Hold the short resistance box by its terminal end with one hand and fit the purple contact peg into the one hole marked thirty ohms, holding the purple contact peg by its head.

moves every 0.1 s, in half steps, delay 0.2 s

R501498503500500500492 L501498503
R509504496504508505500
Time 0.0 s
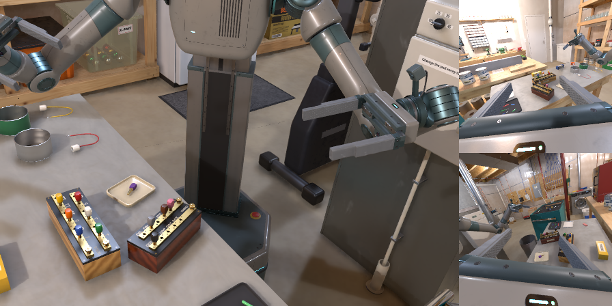C533 R402605481588515456454541422128e363651570 L549608433404518477477498597128e617645517

R524516489511518512492
R538526481518528516500
R546530479521534520492
R547532478522536521500
R547532478524536522492
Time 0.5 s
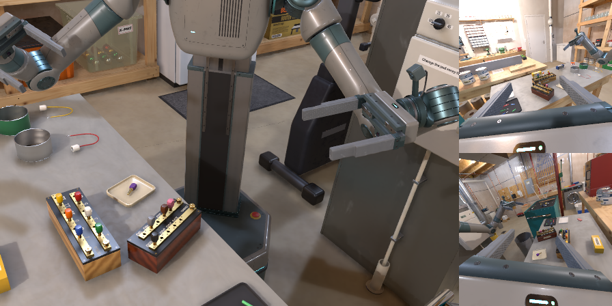C533 R407608478581526447442543431104e362650574 L549608433404518477477498597128e617645517

R547534478524536522500
R546532479525536520491
R545534481525536520500
R544532483527536521492
R543534484526536523500e498468428
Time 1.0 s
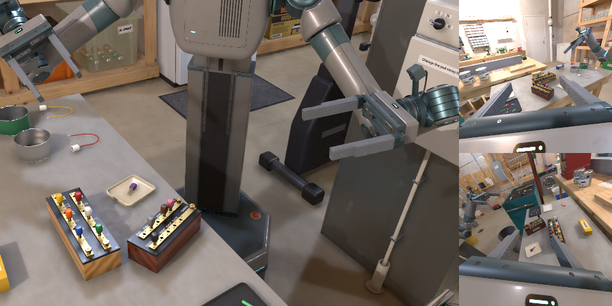C533 R416615473561547436421543456087e357645573 L549608433404518477477498597128e617645517

R543534484526536523492
R542534486526536523500
R543532487526536523491
R542532489526536523500e535466380
R541534490526536523492e537456381
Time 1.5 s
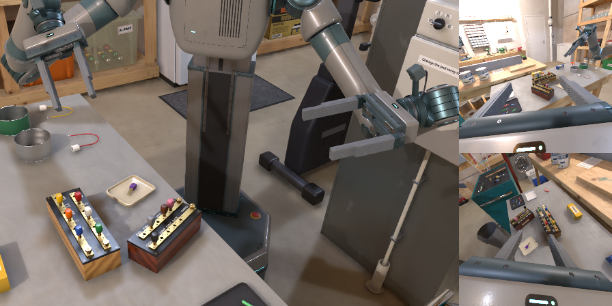C533 R425623470536567435407534484062e359639556 L549608433404518477477498597128e617645517

R540534492525534525500e538448382
R541536495526534526492e544444381
R540536497526534526500e552440384
R542536498526534526494e545418387
R540536499525532528500e532386393
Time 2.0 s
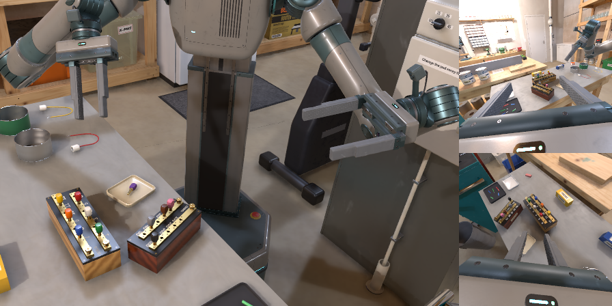C533 R433630468509581442402519512046e367629533 L549608433404518477477498597128e617645517

R538536503524532529500e527358397
R533538507518530532500e534352404
R531538507511528535500e551356407
R529540506497518531500e553388427
R531540500481506523500e546424449
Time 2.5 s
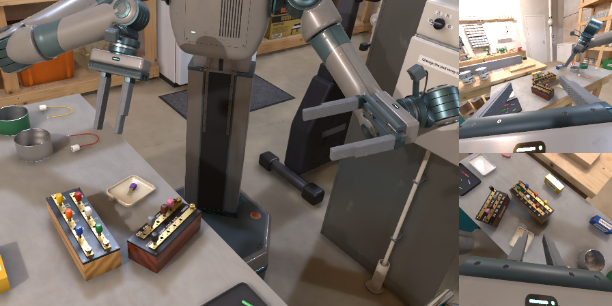C533 R441638468480587455406496534040e375604512 L550608433404518477477498597128e617645517

R533540500468492513500e530458471
R536542499461484506500e518478483
R539542498458478500500e508490491
R537544497457476497500e508500495
R534556498464478494500e510502495
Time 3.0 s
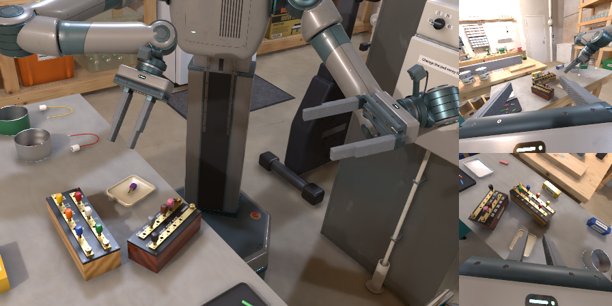C533 R448646467472574439406492533040e382594505 L550608433404518477477498597128e617645517

R528570501475484494500e519498488
R518566504e520496487
R510544504
hold
hold
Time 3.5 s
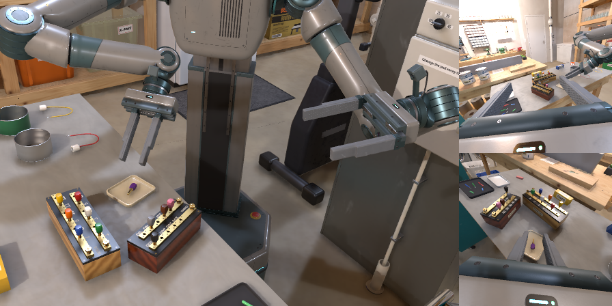C533 R453658467481563425403500524040e386594503 L550608433404518477477498597128e617645517

hold
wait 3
R496498502
R495498504
hold
hold
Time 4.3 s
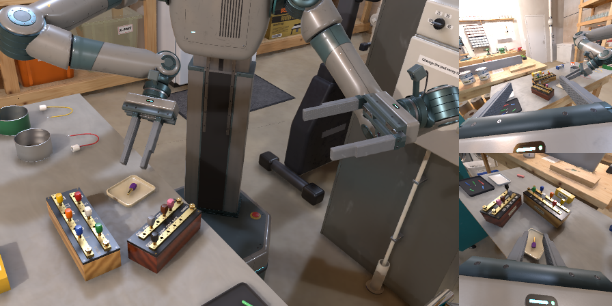C533 R453659467481563425403500524040e386594503 L550608433404518477477498597128e617645517

hold
R499502502500500500497
R498524496
R496550491
R495564490e499534506
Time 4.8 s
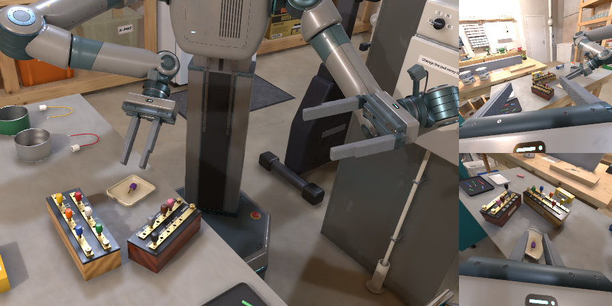C533 R453660467481563425403500524037e386595503 L550608433404518477477498597128e617645517

R495564492e503536507
R498552496e506522501
R500540500498498499497e506512499
R499524502e504502498
hold
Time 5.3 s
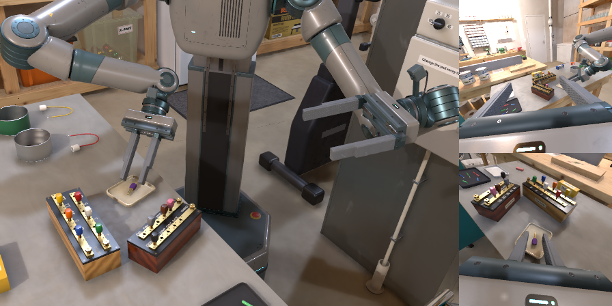C533 R453671465481563425403500524034e387601504 L550608433404518477477498597128e617645517

hold
R499500502500500500494
hold
R499500502500500500496
hold
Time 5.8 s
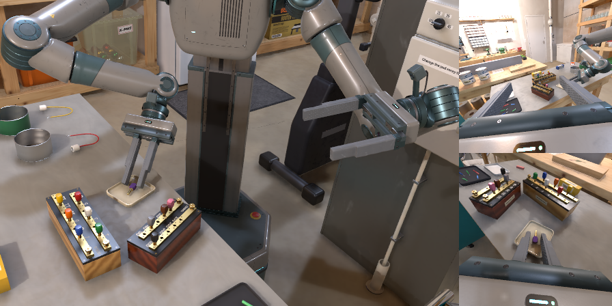C533 R453673465482563424403500523028e387601503 L550608433404518477477498597128e617645517

R498498503500500500476
hold
R498498503
hold
R499498502
R499492502
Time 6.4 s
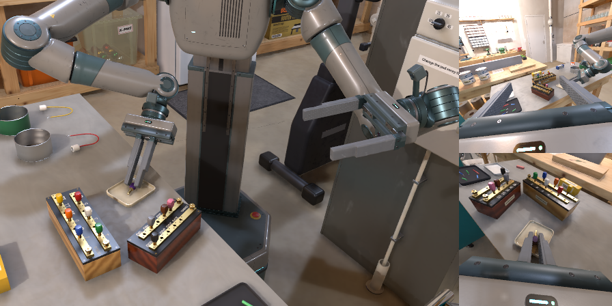C533 R453673465482563424403500523015e387601503 L550608433404518477477498597128e617645517

R499482502
R499462502
R499450502
R499456502
hold
hold
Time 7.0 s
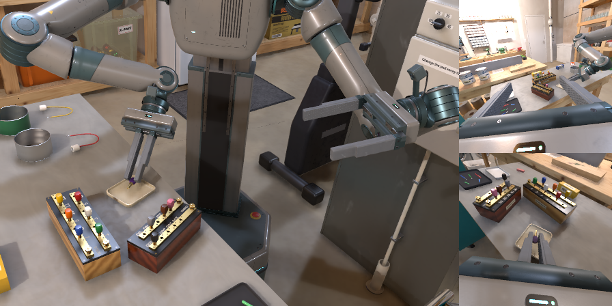C533 R453667465482563424403500523015e386597503 L550608433404518477477498597128e617645517

hold
hold
hold
R498486503508494510500e505470492 L489506507516502501500
R498476503515488521500e512448484 L479514511532502501500
R498468503521482530500e517430480 L473522514544502502500
